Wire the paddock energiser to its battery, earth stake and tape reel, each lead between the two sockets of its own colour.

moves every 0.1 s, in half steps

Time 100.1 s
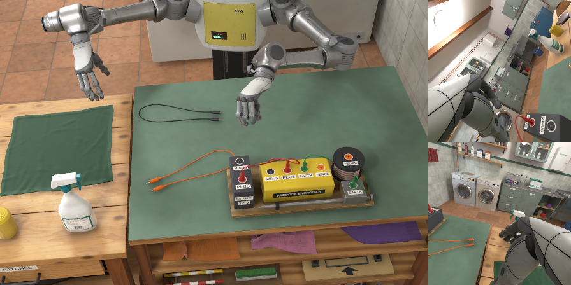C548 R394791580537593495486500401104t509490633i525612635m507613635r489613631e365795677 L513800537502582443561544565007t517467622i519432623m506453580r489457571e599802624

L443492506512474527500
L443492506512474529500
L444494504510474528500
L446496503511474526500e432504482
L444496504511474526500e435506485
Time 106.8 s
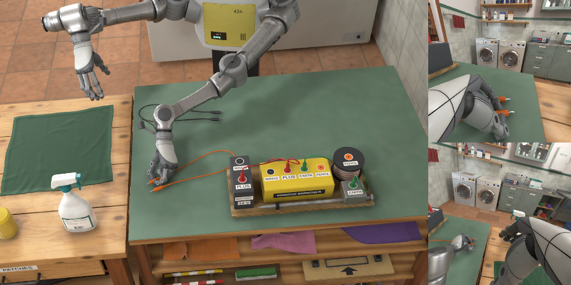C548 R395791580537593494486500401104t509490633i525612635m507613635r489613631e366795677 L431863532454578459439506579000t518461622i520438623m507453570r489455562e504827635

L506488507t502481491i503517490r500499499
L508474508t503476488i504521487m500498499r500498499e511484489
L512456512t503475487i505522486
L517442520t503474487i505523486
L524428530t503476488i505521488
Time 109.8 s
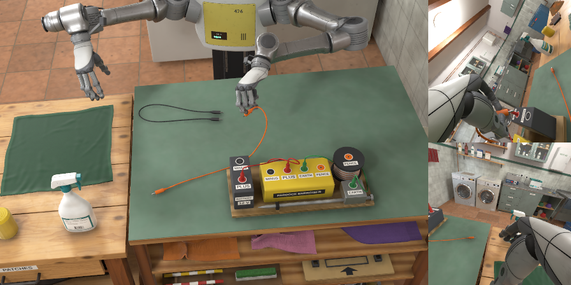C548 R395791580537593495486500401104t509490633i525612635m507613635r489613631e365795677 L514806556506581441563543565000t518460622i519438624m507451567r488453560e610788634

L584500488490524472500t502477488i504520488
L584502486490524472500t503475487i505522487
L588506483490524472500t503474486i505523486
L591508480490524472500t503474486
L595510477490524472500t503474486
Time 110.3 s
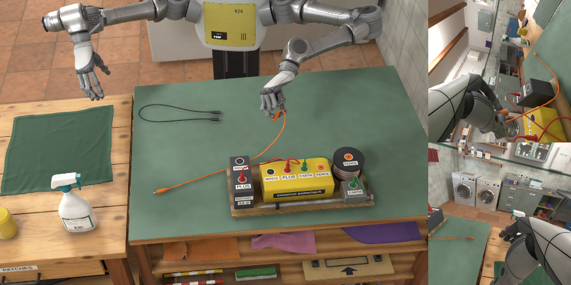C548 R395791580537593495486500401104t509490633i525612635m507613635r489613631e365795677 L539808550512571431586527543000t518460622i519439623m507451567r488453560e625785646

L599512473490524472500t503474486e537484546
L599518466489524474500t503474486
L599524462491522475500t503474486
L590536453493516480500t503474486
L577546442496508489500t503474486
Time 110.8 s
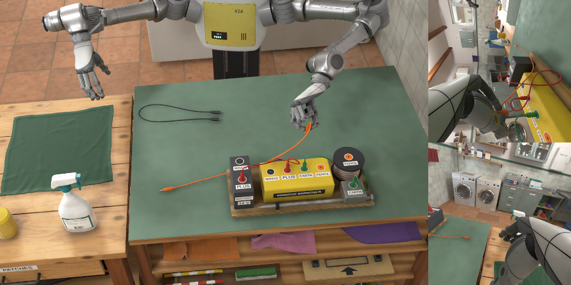C548 R395791580537593494486500401104t509490633i525612635m507613635r489613631e365795677 L563814539513563424596511525000t518460622i519439623m507451567r488453560e632782655

L560556436t503474486
L547558442t503474486
L535556454t503474486e479518467
L523554466t503474486e481516472
L516546478t503474486
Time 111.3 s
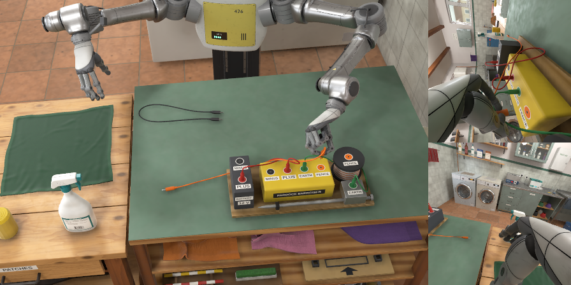C548 R395791580537593495486500401104t509490633i525612635m507613635r489613631e365795677 L573828527513563423596511525000t518460622i519439623m507451567r488453560e629786649

L508536491t502478489i504518490r500500499
L503524497t501484492i502513494m500500499r500499498
Lt501487494i502509496r500499499
Lt501487494
Lt501487494i502510496m500500501r500501501
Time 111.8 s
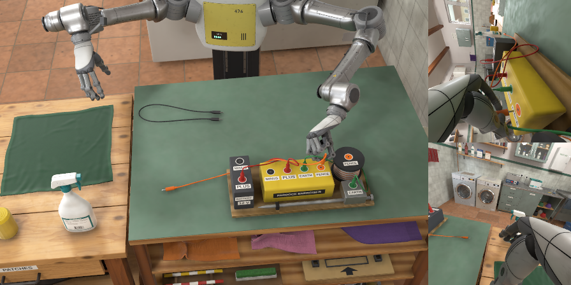C548 R395791580537593495486500401104t509490633i525612635m507613635r489613631e365795677 L574834525513563423596510525000t518460622i519438624m507451566r488453559e628789648

Lt501487494
Lt500487494
Lt501487494
L498500506t501487494
L496500505t501487494
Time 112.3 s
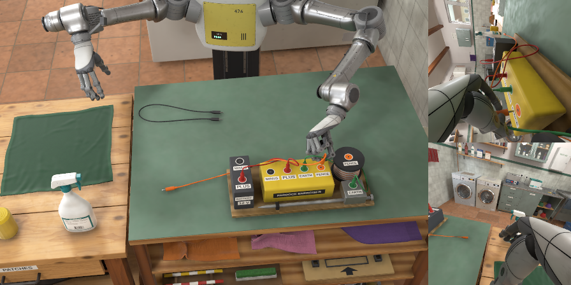C548 R395791580537593495486500401104t509490633i525612635m507613635r489613631e365795677 L574834525513563423596510525000t518460622i519438624m507451567r488454560e628789648

Lt501487494
Lt501487494
Lt501487494
Lt501487494
L501502503t501487494
L502506501t501487494
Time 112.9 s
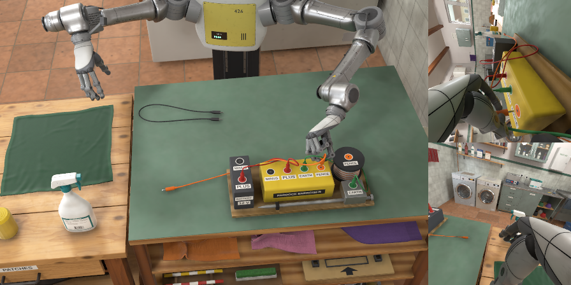C548 R395791580537593495486500401104t509490633i525612635m507613635r489613631e365795677 L574834525513563423596510525000t518460622i519438624m507451567r488454560e628789648

L500508500t501487494
L499506502t501487494
L499506502t501488495i502513493
L500506504t501488495
L498506504496500498500t501488495i502513494
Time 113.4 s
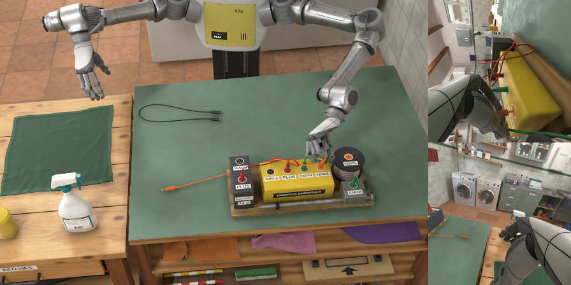C548 R395791580537593495486500401104t509490633i525612635m507613635r489613631e365795677 L574836525513563423596510525000t518460622i519439623m507451567r488454560e628791647

L498506506493500497500t501487495
L498506506488500493500t501487495
L497506507486500492500t502485494i503514493
L499504506489500495500t502482492i504517491
Lt502479491i504519489
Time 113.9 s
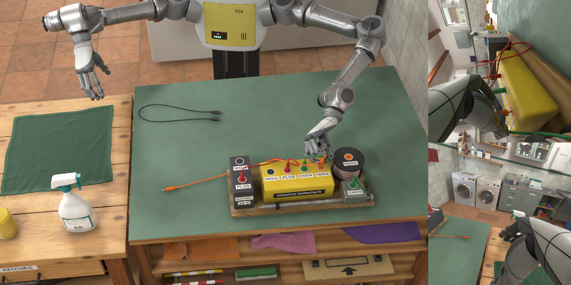C548 R395791580537593495486500401104t509490633i525612635m507613635r489613631e365795677 L573837526516555418597508524000t518460622i519439623m507451567r488454560e632800649

Lt503477489i505521487
Lt503474487i505523485
L499502502t504469483i506528480
L499506502t505465480i508531477
L499512502t505465479i508531476
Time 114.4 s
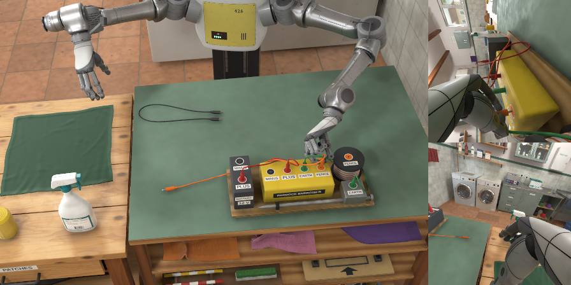C548 R395791580537593494486500401104t509490633i525612635m507613635r489613631e365795677 L573837526516555418597508524000t518460623i519439623m507451567r488454560e632801649

L500516500t505465479
L500518500t505465479i508532475
L499518502t505465478
L499522502t505465478
L498524499t505465478
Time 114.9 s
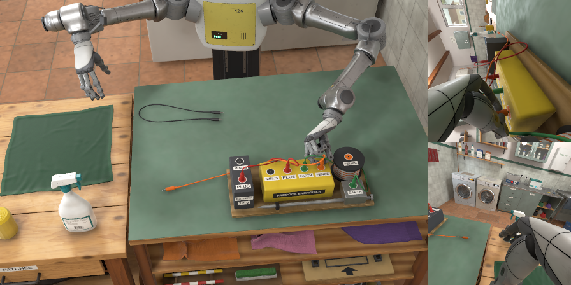C548 R395791581537593494486500401104t509490633i525612635m507613635r489613631e366795677 L573839526516554417597508524000t518460622i519439623m507451567r488454560e632803649

L500526500t505465479
Lt505465479
L500520500t505465479
Lt505465479
Lt505465479
Lt505465479
Lt505465479
L500516500t505465479
L500506500t505465479
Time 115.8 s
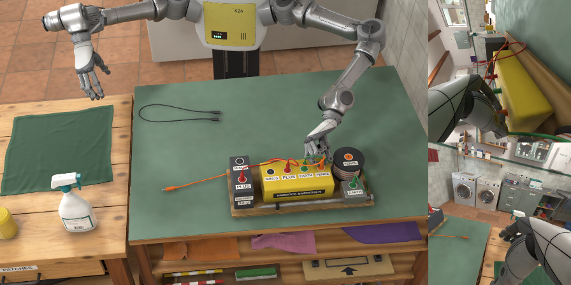C548 R395791581537593494486500401104t509490633i525612635m507613635r489613631e366795677 L573840526516554418597508524000t518460622i519439623m507451567r488454560e632804648

L500498500t505465479
L500496500t505465479
Lt505465479
L499496502t505465479
Lt505465479
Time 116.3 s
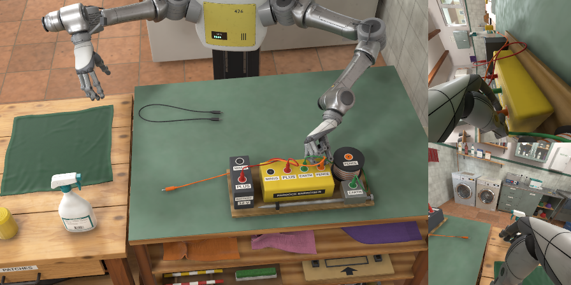C548 R395791580537593495486500401104t509490633i525612635m507613635r489613631e365795677 L573840525516555418597508524000t518460623i519439623m507451567r488454560e632802648

Lt505465479
Lt505465479i508532476
Lt503474486i505524484m500501503r501501503
Lt500493495i501507495m500502508r501501506
Lt499507499i499493500m500500509r501502509
Lt499509500i499491501m500500510r500503508
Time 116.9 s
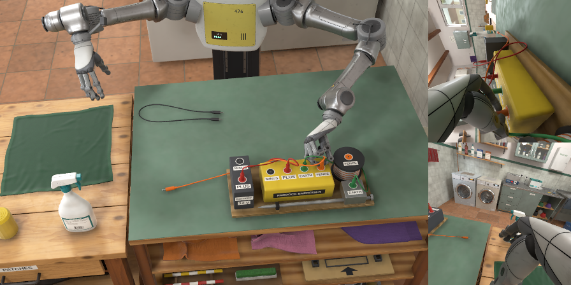C548 R395791580537593495486500401104t509490633i525612635m507613635r489613631e365795677 L573840525516555418597508524000t518461621i519438622m507453574r489455566e632802648

Lt499509501i499490502r500501505
Lt499505501i499495501
Lt500501500i500499500
Lt500499500i500501500
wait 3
L490480524
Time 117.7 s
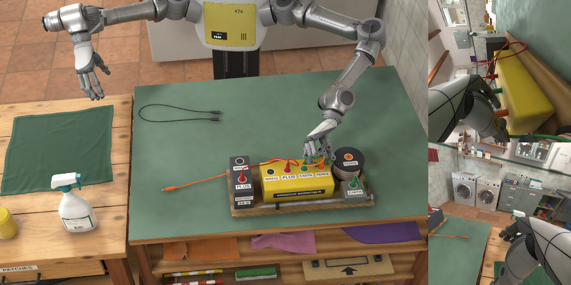C548 R395791580537593495486500401104t509490633i525612635m507613635r489613631e365795677 L573839525516555418597508524011t517468622i518430624m507453581r489456571e632802648

L479460543
L464434548
L456420538503498503500
L445410522510492513500
L444408509515484522500t500498500i500502500
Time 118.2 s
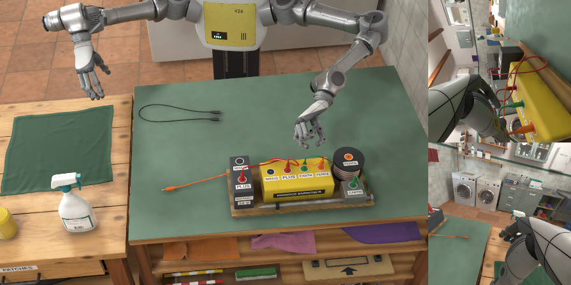C548 R395791580537593494486500401104t509490633i525612635m507613635r489613631e365795677 L564823534516558420596511527011t517468622i518430624m507453581r489456571e633795651

L442414499517480527500t500495499i500505498m500500499
L439426496519480528500t500499500i500502500e455468463
L435438494519480528500
L433448495517480527500t500501500m499500500
L433460495517480527500
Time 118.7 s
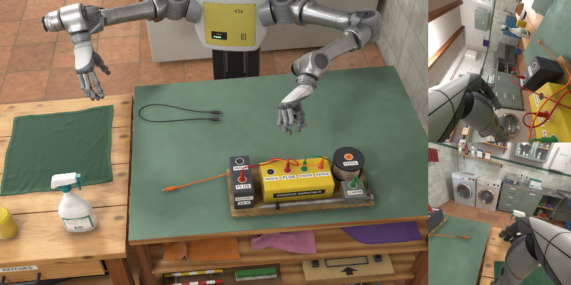C548 R395791580537593495486500401104t509490633i525612635m507613635r489613631e365795677 L548806533513573433585527546008t517467622i518432624m507453580r489456571e622788642

L433466493517480527500
L433472495517480527500
L434478496517480527500
L435482494517480527500e441492464
L435484494519480528500
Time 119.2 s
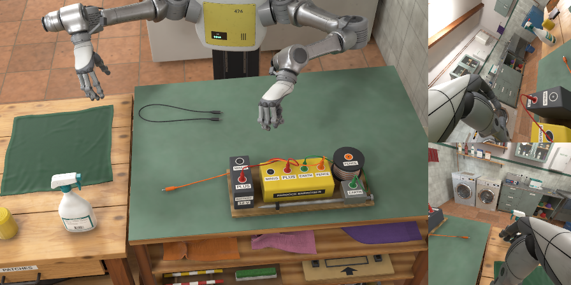C548 R395791580537593495486500401104t509490633i525612635m507613635r489613631e365795677 L530801532505585448567536565008t517467622i518432624m506453580r489456571e608786633

L437488495517480527500
L437490495517480527500
L438494493517480527500
L437494495517480527500
L439496496517480527500
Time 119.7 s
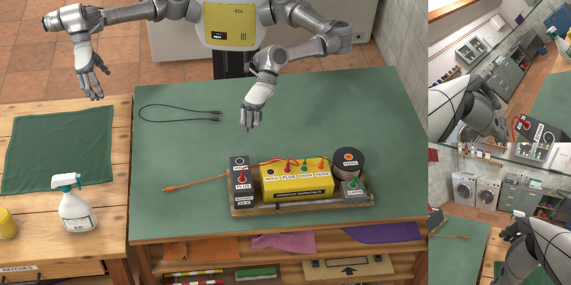C548 R395791580537593495486500401104t509490633i525612635m507613635r489613631e365795677 L512799530491592463544537582008t517467622i518432624m506453580r489456571e594786626

L439498496517482527500
L437500495517482527500e437504480
L437502495517480527500e436504481
L437504495517480527500e435508483
L435508494517480527500e433512484
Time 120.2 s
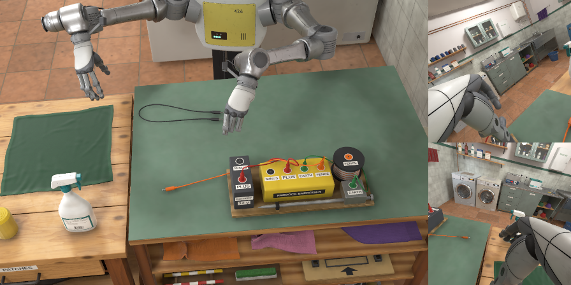C548 R395791580537593494486500401104t509490633i525612635m507613635r489613631e365795677 L495800529474593475521531593008t517467622i518432624m506453580r489456571e579787621

L435512494517480527500
L433516495517480527500
L433524495519480528500
L433532495519480528500
L434544496517480527500
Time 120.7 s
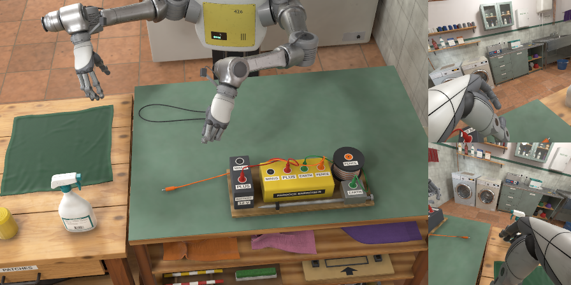C548 R395791580537593495486500401104t509490633i525612635m507613635r489613631e365795677 L476805527456588485498516599008t517467622i518432624m506453580r489456571e563791618

L439558496517480527500
L449576498517480527500e456552492
L460590498515482526500e472562495
L470600500508488517500e480566496
L478602499e482564497
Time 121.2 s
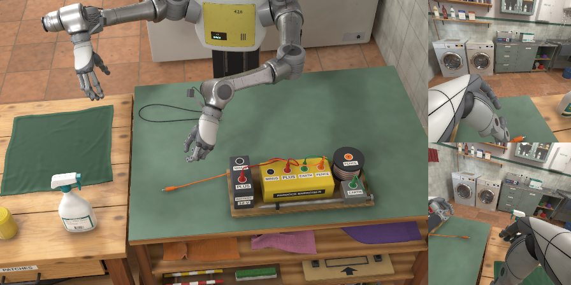C548 R395791580537593494486500401104t509490633i525612635m507613635r489613631e366795677 L463822526440579488481501598008t517467622i518432624m506453580r489456571e554805616

L482592501e481556498
L486582503e482548501
L490572502
L496554500
L501532503
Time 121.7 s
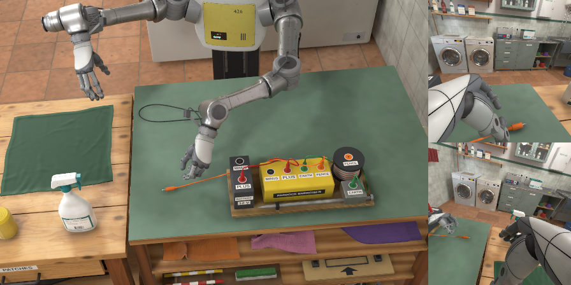C548 R395791580537593495486500401104t509490633i525612635m507613635r489613631e365795677 L458846525440579488480500598008t517467622i518432624m506453580r489456571e552816616

hold
hold
hold
hold
hold
L506498502
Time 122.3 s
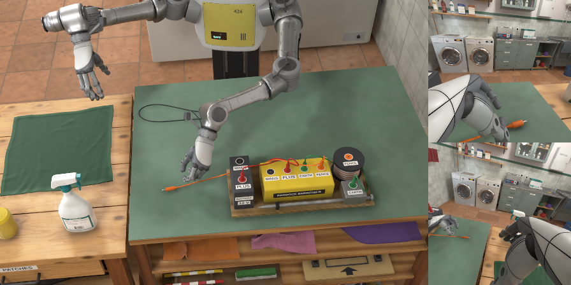C548 R395791580537593495486500401104t509490633i525612635m507613635r489613631e365795677 L458847525440579487480501598008t517467622i518432624m506453580r489456571e552817616

hold
hold
hold
L479514498t500502500i500498499
L457530493502500501500
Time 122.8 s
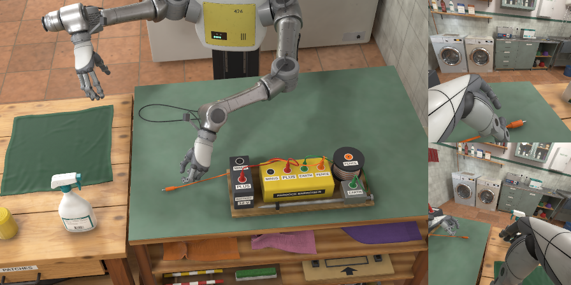C548 R395791580537593495486500401104t509490633i525612635m507613635r489613631e365795677 L457848525440579487480501598008t517467622i518432624m506453580r489456571e550818616

L445542492
L449544491
L467546495
L486542498
L499534502
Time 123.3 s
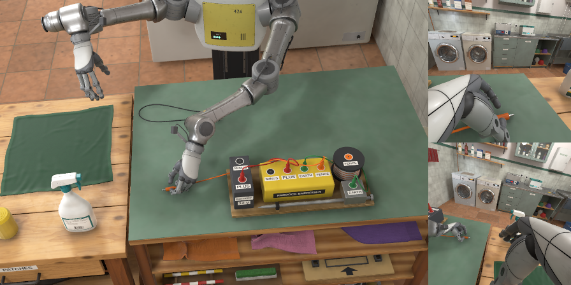C548 R395791580537593495486500401104t509490633i525612635m507613635r489613631e365795677 L446861522440579489481499598010t517468622i518430623m506453580r489456571e533823620

L503524503
L503512503
hold
hold
L502498505t500499501i500501501
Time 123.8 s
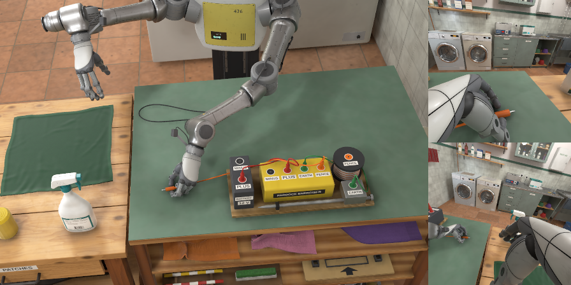C548 R395791580537593494486500401104t509490633i525612635m507613635r489613631e365795677 L446864522440579488480500598010t517468622i518430623m506453580r489456571e532826621

Lt501496501i500504501
hold
Lt501495500i500506500
Lt501495500i501506500
Lt501495500i501506500
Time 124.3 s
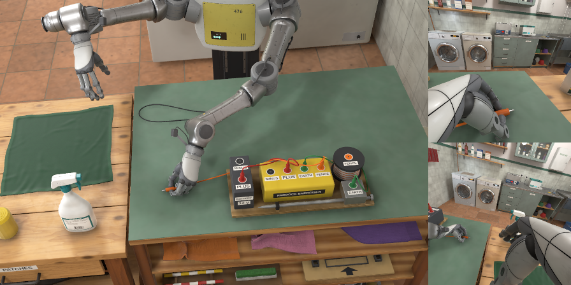C548 R395791580537593495486500401104t509490633i525612635m507613635r489613631e365795677 L446864522440579488480500598002t517463622i519436624m506453579r489456571e532826621

Lt500499500i500503500
Lt501492497i501508496m500500499r500500499
Lt502484494i503516492m501500497r500500497
Lt502479491i504520488
Lt502485494i502515492m500500497r500500497
